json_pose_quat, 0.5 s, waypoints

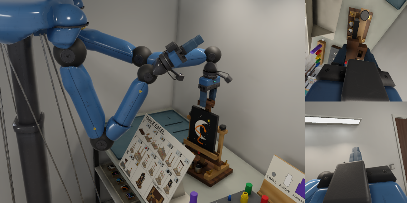R 530 -278 700, 80 -12 58, -14 -99 0, 0. L 669 -99 370, 0 0 -100, 87 49 0, 54. Base. Camera 107 -1341 943, 22 89 -40, 97 -22 3
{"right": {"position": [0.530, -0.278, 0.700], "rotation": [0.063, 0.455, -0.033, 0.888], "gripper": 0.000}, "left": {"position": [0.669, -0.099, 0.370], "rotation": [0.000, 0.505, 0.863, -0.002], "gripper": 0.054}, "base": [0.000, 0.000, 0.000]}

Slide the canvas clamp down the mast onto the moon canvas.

{"right": {"rotation": [0.065, 0.457, -0.032, 0.886]}, "left": {"position": [0.669, -0.099, 0.358], "rotation": [-0.002, 0.501, 0.865, 0.001], "gripper": 0.045}, "base": [0.000, 0.000, 0.001]}
